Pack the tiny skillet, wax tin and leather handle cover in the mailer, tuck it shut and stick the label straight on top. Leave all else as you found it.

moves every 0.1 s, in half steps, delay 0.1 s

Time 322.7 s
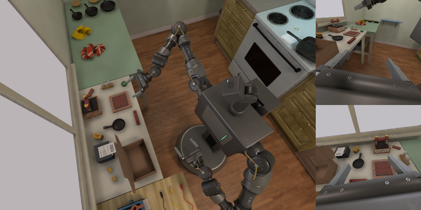C564 R444743393417544467459491591110e529695472 L531772306450523583586513549110e599781201

hold
R500496500 L500496500
R500486500e500488500 L500488500e500488500
R500474500e500474500 L500474500e502474501
R500462500e498462500 L502462500e502462501
R502454500e500456500 L502454500e498456499
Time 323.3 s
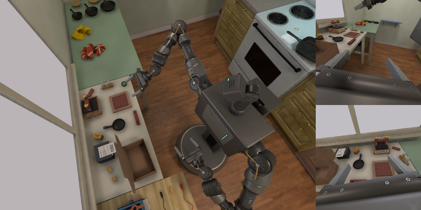C564 R444739393417544467459491591110e529692472 L531768306450523583586513549110e598779201

R502446500e502450500 L500448500e491450496
R500448500e502450500 L500448500e491450496
R500458500e500458500 L500456500e498458500
R500460500e498460500 L500460500e502460501
R500458500e498458500 L500458500e502458501
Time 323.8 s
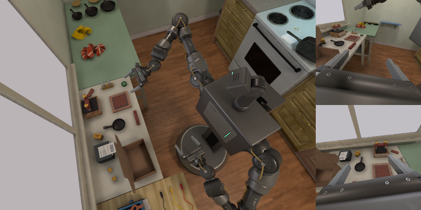C564 R444726393417544467459491591110e529680472 L531756306450523583586513549110e597767201

R500454498e500454500 L500454500e500454498
R500454498e500454500 L500454500e498456499
R500460500e500458500 L502460500e502460500
R500460500e500462500 L502462500e502462501
R502460500e500462500 L500462500e502462501
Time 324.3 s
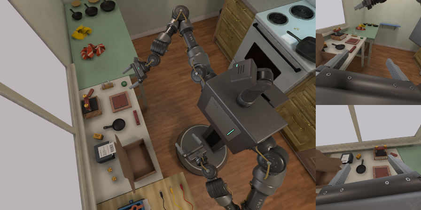C564 R443715393417544467459491591110e529668472 L531744306450523583586513549110e597755201

R502460500e500460500 L500460500e500458500
R500460500e500458500 L500458500e500458500
R500458500e500458500 L500458500e500458500
R500462500e498460500 L500462500e502462501
R500470500e498468500 L500472500e509466504
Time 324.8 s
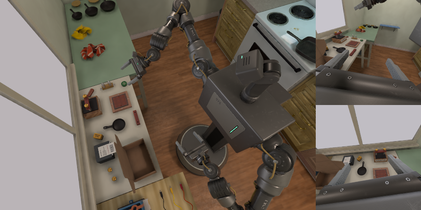C564 R444703393417544467459491591110e529656472 L531733306450523583586513549110e597742201

R500482500e498480500 L500482500e509478504
hold
hold
hold
hold
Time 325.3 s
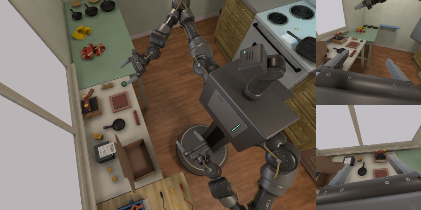C564 R444701393417544467459491591110e529653472 L531731306450523583586513549110e599740201

hold
R493514496495506497500
R483532490492514492500
R475552484486520485500
R472560478483524484500
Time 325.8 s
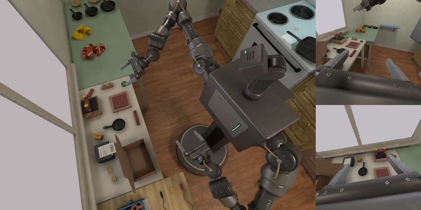C564 R442705392416546470465496593110e524656471 L532730307450523583586513549110e599740201

R476558477485524483500
R483554482486524485500
R486550485486524485460e417650443
R487548483486524487460e424614435
R488544476489522488460e435552440
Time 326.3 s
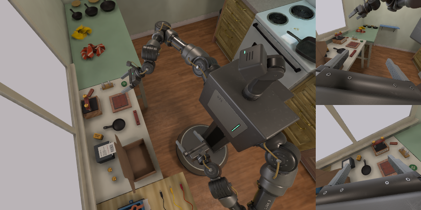C564 R436720386418554480486514598110e502685462 L531731307450523583586513549110e598740201

R490544476488520486460e449506453 Le500500500
R492542477488520486460e452480458
R493544481488520486460e457476461
R492548477486522487460e456474456
R494558475483526484470e454480448
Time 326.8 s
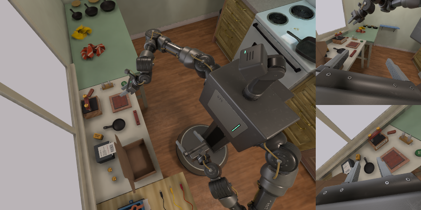C564 R433732380422562488506526596041e488688450 L531731306450523583586513549110e599740201

R495560470483528482500e452488442
R496564468482528480500e457494445
R498564468481528480500e466496447
R496562470481528482500e469496452
R497562472483528482500e471492450
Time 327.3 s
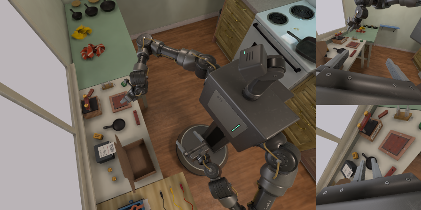C564 R432750371432573496538539584018e476685433 L531731306450523583586513549110e598740201

R497562472483528482500e473490451
R496560470481528482500e477494458
R497560472481528480500e485508465
R496558474481528480500e488516470
R496560476481528482500e491526473
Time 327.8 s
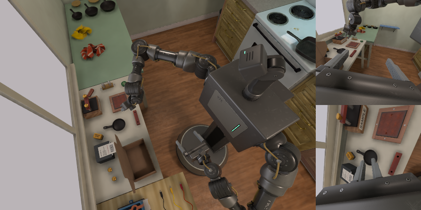C564 R430766364445583499564543563018e470685422 L531731306450523583586513549110e598740201

R496556476481526482500e497534478
R494558477481526482500e498538484
R495556479481526482500
R495558479481528482500
R493558481481528482500
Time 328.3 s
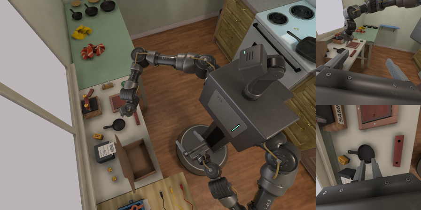C564 R429780359457590497582540540018e469693418 L531731306450523583586513549110e599740201

R493558481483526484500
R493552487489518488500
R494544491492510494500
R495528497495506497500
R500514498
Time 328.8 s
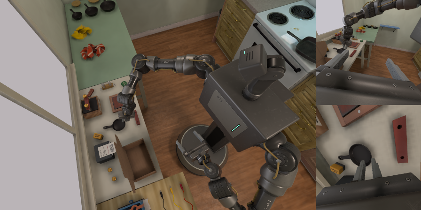C564 R427794355466594493592534521018e469701413 L531731306450523583586513549110e598740201

hold
hold
hold
R498518500
R494536501
R494546500
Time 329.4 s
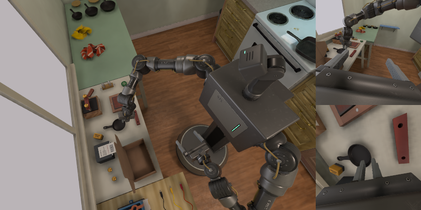C564 R427796355466594493592534520018e470703412 L531731306450523583586513549110e598740201

R492542500
R494538500
R496530499
R500516498
hold
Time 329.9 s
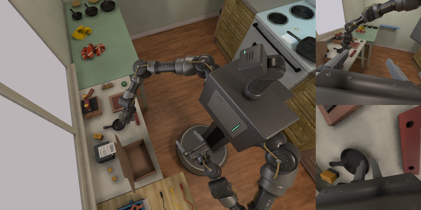C564 R425807355467594493592534520018e471709408 L531731306450523583586513549110e598740201

hold
R500500500500500500481
hold
hold
hold
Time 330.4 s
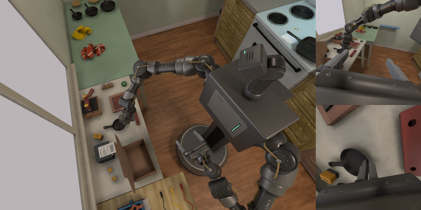C564 R425807355466594493592535520005e471709408 L531731306450523583586513549110e598740201

hold
hold
R500492502
R500478502
R498460499e494474508
R499450496e492468510
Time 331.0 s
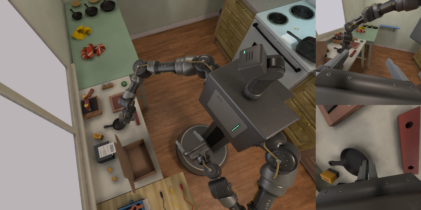C564 R425805355467594493592533520005e471708409 L531731306450523583586513549110e598740201

R502450500
R500462502
R498476500
R500488498
R500492498
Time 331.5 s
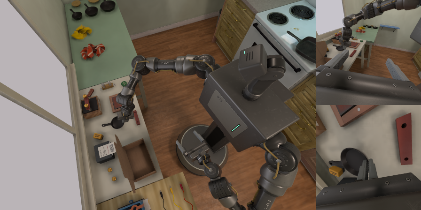C564 R425796355467594493592534520005e469702411 L531731307450523583586513549110e598740201

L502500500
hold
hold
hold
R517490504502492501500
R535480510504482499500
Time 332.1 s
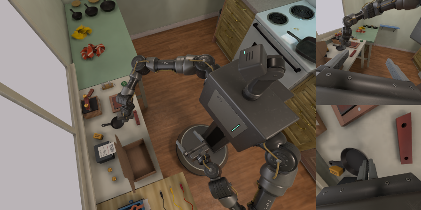C564 R425795355467594493592534520005e469702411 L531731306450523583586513549110e598740201

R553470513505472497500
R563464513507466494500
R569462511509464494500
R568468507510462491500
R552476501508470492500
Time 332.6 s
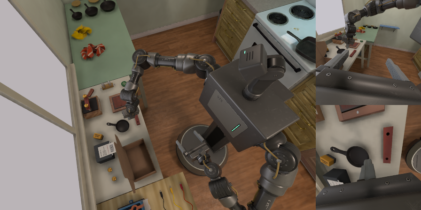C564 R438788358472596490585529544000e471697419 L531731307450523583586513549110e598740201

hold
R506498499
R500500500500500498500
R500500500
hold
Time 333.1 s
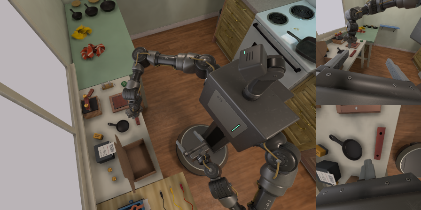C564 R445785357477597490579524556000e471695420 L531731306450523583586513549110e598740201

R500500500
R492496500500492502500
R482494502500484502500
R470492504500474502500
R462490504501468504500
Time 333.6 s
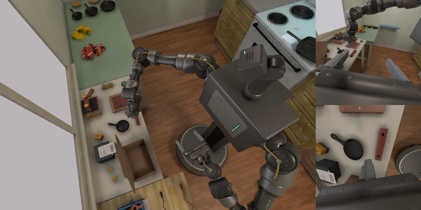C564 R443784358477597489576525560000e471694421 L531731306450523583586513549110e598740201

R460488504501464504500
R462490504503464503500
R462492504503462503500
R465496501501462504518
R468498502501462506500
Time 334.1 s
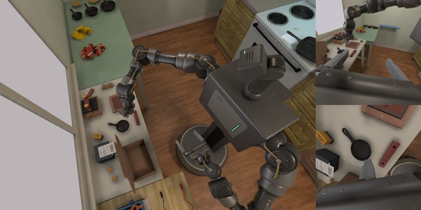C564 R433782359479596484552525581000e471692422 L531731306450523583586513549110e598740201

R470500504501462506500
R469502502501462504500
R471504501503464503500
R473506499503464503500
R477506500501462504500
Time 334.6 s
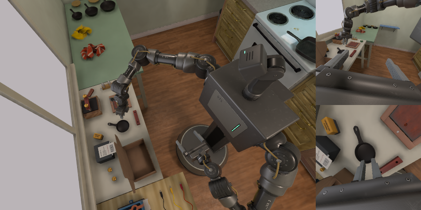C564 R425782359482596478521525594018e470692420 L531731307450523583586513549110e598740201

R480508501501462504500
R478508502501462506500
R479510499503464505500e495494479
R482512501503464503500e491494473
R481512499501462504500
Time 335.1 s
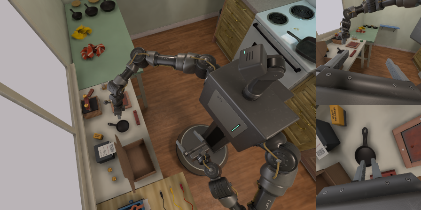C564 R419784359487596475487523596018e468691415 L531731307450523583586513549110e598740201

R484512500501462504500
R485512500501462504500
R487514499503462503500
R490516501503464505500
R491516498501464506500
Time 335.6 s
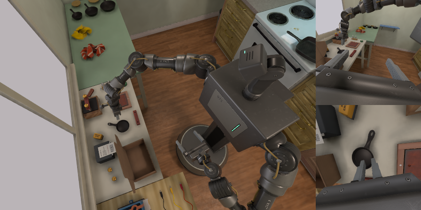C564 R414788359493596473454521586018e466692408 L531731307450523583586513549110e599740201

R493516498501464504500
R496518499503466503500
R498518499503474503500
R498518499500482502500
R500514498500490500500
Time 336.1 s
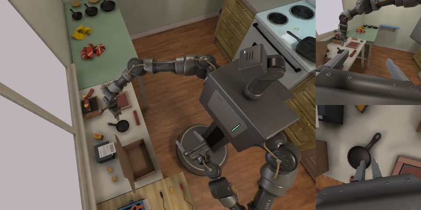C564 R413792359498596473430518569018e465694400 L531731306450523583586513549110e599740201

R500508500
hold
hold
R500518498500498502500
R497536495
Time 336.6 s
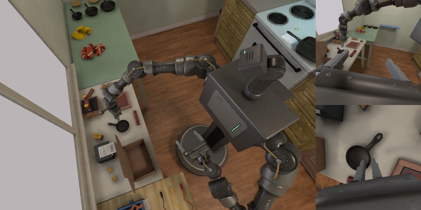C564 R413794359499596473427518565018e465695397 L531731306450523583586513549110e599740201

R497546495500498500500
R497542495
R499538494
R501530496
R501516498
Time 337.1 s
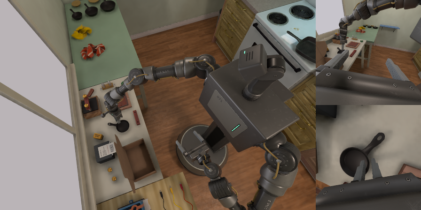C564 R412805357499596473426518564018e466704390 L531731306450523583586513549110e599740201

R500506500
hold
R500500500500500500482
hold
hold
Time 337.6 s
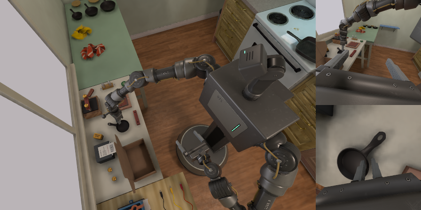C564 R412807357499596473426517564018e467706388 L531731306450523583586513549110e599740201

hold
hold
hold
R500496502
R500480502
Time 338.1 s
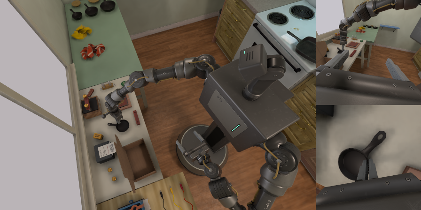C564 R412807357500596473426518564005e467706388 L531731306450523583586513549110e599740201

R500460500
R498446500
R500440500
R500444500
R502454500
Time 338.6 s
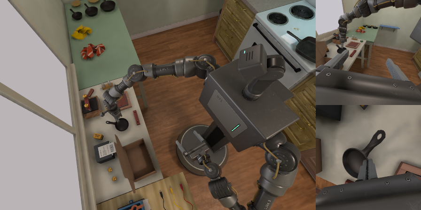C564 R412797357499596474425517565003e465697394 L531731306450523583586513549110e599740201

R501472498
R500486500
hold
hold
hold
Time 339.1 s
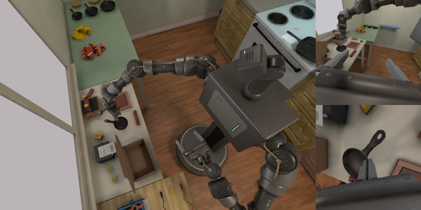C564 R412791357499596474426517565003e464693397 L531731306450523583586513549110e599740201

R524484488498506499500
R547470474495512497500
R569456462493518496500
R583450454493522496500
R589448442493524496500
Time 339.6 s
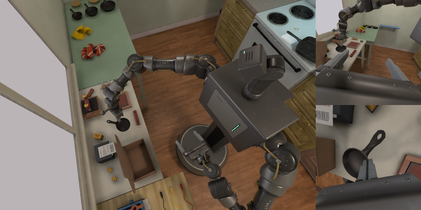C564 R420786353498596471431519570003e465690406 L531731306450523583586513549110e599740201

R587454435492524494500e504482524
R582462425494522493500
R578468416495522495500
R571476408493522496500
R563486406493522496500
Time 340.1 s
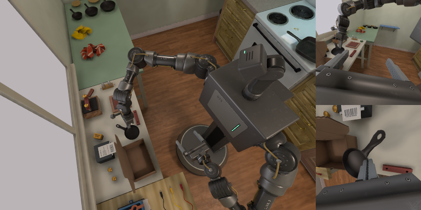C564 R441776334494594468448525582003e466686410 L531731306450523583586513549110e599740201

R557498399495520495500
R548506397495518495500e490516412
R539518393493518496500e495522406
R529530396493518498500
R520550408493516498500
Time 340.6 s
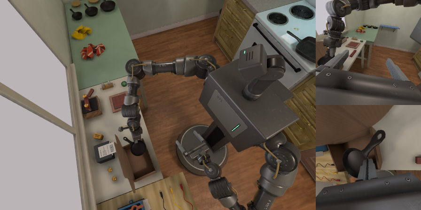C564 R455776308491593464465531589003e463690390 L531731306450523583586513549110e598740201

R507562422495514497500
R499572447496510499500
R495574466496506499500
R495574487498504500500
R497568497
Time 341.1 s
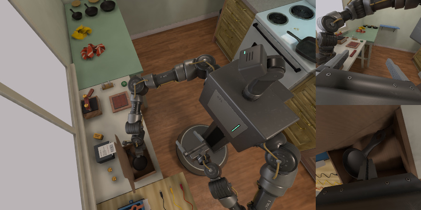C564 R457793289489592463476534591003e467704372 L531731306450523583586513549110e598740201

R498554500
R499542502500500500510
R499520502
hold
hold
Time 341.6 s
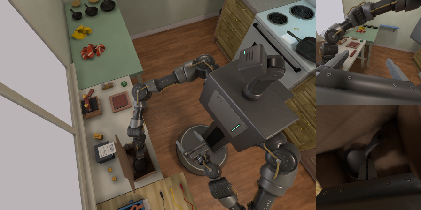C564 R456806289489592463477534591009e470712369 L531731306450523583586513549110e598740201

hold
hold
R500480500
R500456502500500502500
R497436511501502504500e482454517
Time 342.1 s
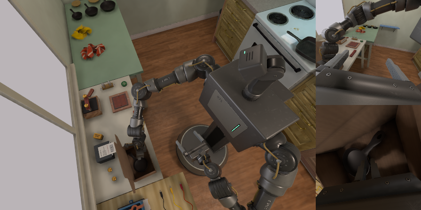C564 R456803289488592463477534591013e470711370 L531731306450523583586513549110e598740201

R494428526503504503500
R489424546503504505500
R486428566506506507500
R482442583506506509500
R477452597506508509500
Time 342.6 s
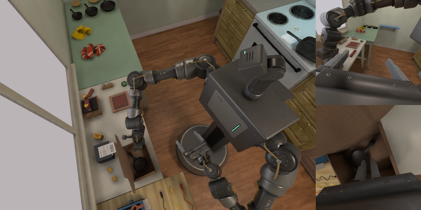C564 R454785300482592466479530593013e465699379 L531731306450523583586513549110e599740201

R477466605506508509500
R476476609506506509540
R475484612506506507540e509476591
R475488614506506507540e514476589
R478492615506506507540
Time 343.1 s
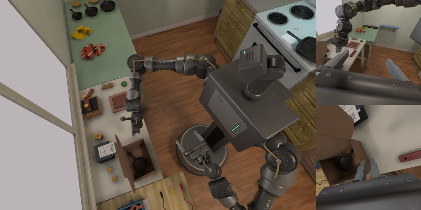C564 R448777328473592472483524596021e465691403 L531731306450523583586513549110e599740201

R477494613506506509540
R476498616506506509533
R476500616506506507500
R475500614506506507500
R473502614506506507500
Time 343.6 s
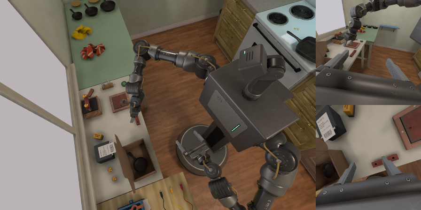C564 R441776362464591479487517598076e475688432 L531731306450523583586513549110e598740201

R475504614504506507500e551490578
R475506614506506509500e550488574
R475506612506506509500
R473508614506506507500
R473508612504506507500
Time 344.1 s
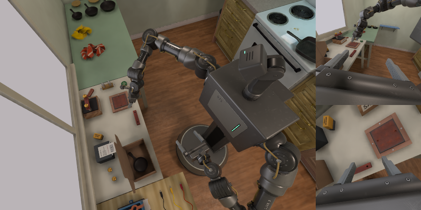C564 R435778392458589486491511599076e489686451 L531731306450523583586513549110e598740201

R473510612504506509500
R473514612506508509500
R471516613506508509500
R470520611506506509500
R468522611507506511500
